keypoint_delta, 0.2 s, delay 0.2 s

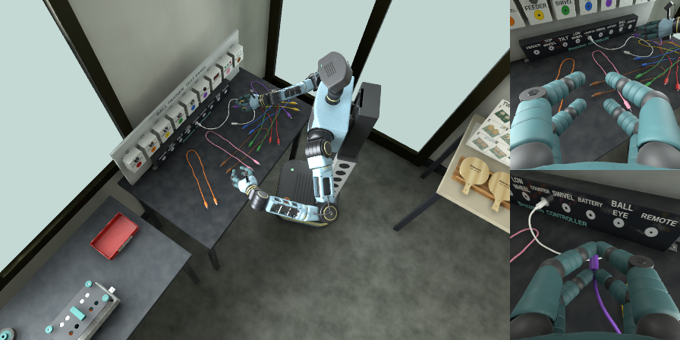R -48 1639 1255, -88 45 13, 15 0 99, 0, tips 19 -3 131, 19 6 132, -19 6 130, -19 -9 131. L -35 1477 734, -42 42 80, 88 0 47, 22, tips 19 19 131, 19 -19 131, -19 -19 131, -19 19 131. Base. Camera 1731, 2 89 45, 100 -3 0

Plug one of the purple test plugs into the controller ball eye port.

R463530474501463575513463571t500523485i500465474m500468478r500532479 L500500500504500502496500498i500500500m500500500r500500500 B500500500
